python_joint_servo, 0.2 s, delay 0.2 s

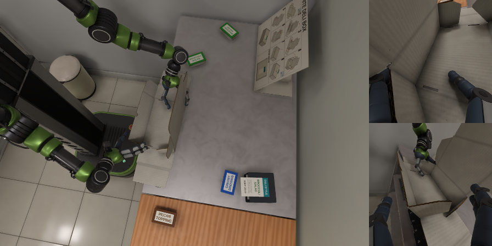R joints 27 -13 85 52 -101 -51, 398 -137 83, 61 77 -20, 72 -42 56, 126, tips 0 -85 140, 12 83 142, -12 83 141. L joints 6 21 44 43 -96 -31, 551 79 31, 34 -78 -53, -93 -18 -32, 76, tips 0 44 145, 12 -51 146, -12 -47 147. Torso joints 844. Base. Camera 674 -381 1084, -6 33 -94, 99 14 -2
right.servo_j([0.464, -0.234, 1.478, 0.902, -1.768, -0.882])
right.gripper.move(0.126)
right.move_thumb(0.000, -0.085, 0.140)
right.move_index(0.012, 0.083, 0.142)
right.move_middle(-0.012, 0.083, 0.141)
left.servo_j([0.099, 0.368, 0.767, 0.749, -1.683, -0.549])
left.gripper.move(0.076)
left.move_thumb(0.000, 0.044, 0.145)
left.move_index(0.012, -0.051, 0.146)
left.move_middle(-0.012, -0.047, 0.147)
torso.move(0.844)
base.move(0.000, 0.000, 0.000)

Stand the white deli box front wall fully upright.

right.servo_j([0.393, -0.090, 1.308, 0.859, -1.791, -0.941])
right.move_thumb(0.000, -0.079, 0.142)
right.move_index(0.012, 0.077, 0.144)
right.move_middle(-0.012, 0.078, 0.144)
left.servo_j([0.091, 0.352, 0.769, 0.726, -1.631, -0.567])
left.gripper.move(0.079)
left.move_thumb(0.000, 0.050, 0.146)
left.move_index(0.012, -0.046, 0.147)
left.move_middle(-0.012, -0.046, 0.147)
torso.move(0.843)
